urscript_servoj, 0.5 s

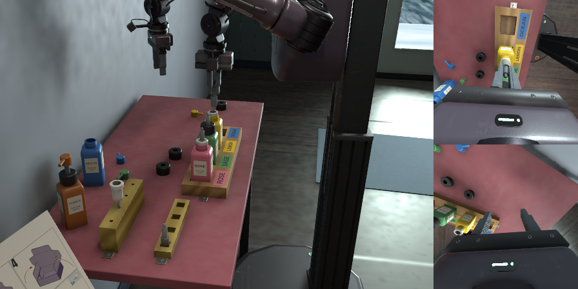R joints 123 31 -128 100 -66 24 -50, 503 -174 247, 0 0 -100, 42 -91 0, 66. L joints 114 4 -105 117 -68 15 107, 312 -44 224, 0 0 -100, -100 10 0, 11. Torso joints 769. Base. Camera 227 1405 762, 5 -89 -45, -100 -6 1
servoj([2.1501, 0.5458, -2.2371, 1.7480, -1.1464, 0.4156, -0.8732]) # right
rq_move(102) # right
servoj([1.9884, 0.0670, -1.8326, 2.0430, -1.1785, 0.2613, 1.8748]) # left
rq_move(230) # left
set_torso([0.769])
set_base([0.000, 0.000, 0.0000])

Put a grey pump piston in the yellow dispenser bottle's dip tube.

servoj([1.9627, 0.0930, -1.8675, 2.0633, -1.1644, 0.2186, 1.8586]) # left
rq_move(240) # left
set_base([0.000, 0.000, -0.0002])
